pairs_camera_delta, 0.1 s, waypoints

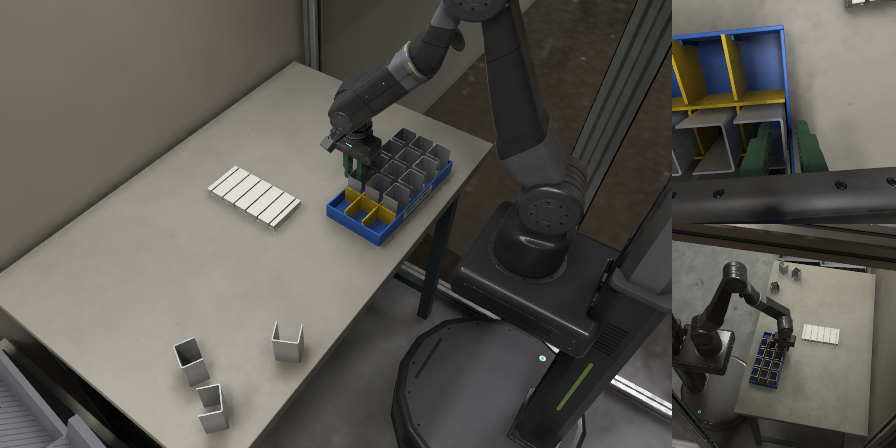R 43 -116 1292, 0 66 75, -78 -47 41, 24. Base. Camera 960, 0 -66 -75

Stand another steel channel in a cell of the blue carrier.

position x=+0 y=-10 z=-11 rotation rx=+0.2 ry=+0.5 rz=+0.5 | base forward=+0 left=+0 turn_left=+0.0
